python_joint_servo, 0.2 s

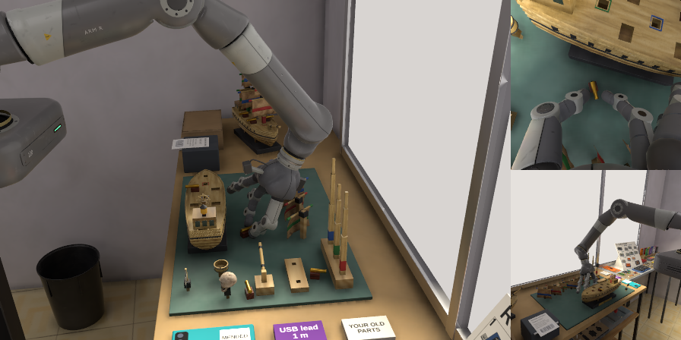R joints -19 70 -1 72 -16 79 -118, 543 189 35, -48 -6 -87, -31 95 10, 20, tips 0 -23 176, 30 124 157, 0 20 178, -30 125 157. Torso joints 845. Base. Camera 598 -830 668, -4 90 -43, 100 3 -3
arm.servo_j([-0.334, 1.229, -0.018, 1.250, -0.272, 1.380, -2.053])
arm.gripper.move(0.020)
arm.move_thumb(0.000, -0.023, 0.176)
arm.move_index(0.030, 0.124, 0.157)
arm.move_middle(0.000, 0.020, 0.178)
arm.move_ring(-0.030, 0.125, 0.157)
torso.move(0.845)
base.move(0.000, 0.000, 0.000)

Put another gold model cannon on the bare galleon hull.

arm.servo_j([-0.334, 1.228, -0.018, 1.252, -0.271, 1.377, -2.052])
arm.gripper.move(0.015)
arm.move_thumb(0.000, -0.019, 0.176)
arm.move_index(0.030, 0.124, 0.158)
arm.move_middle(0.000, 0.015, 0.178)
arm.move_ring(-0.030, 0.124, 0.157)
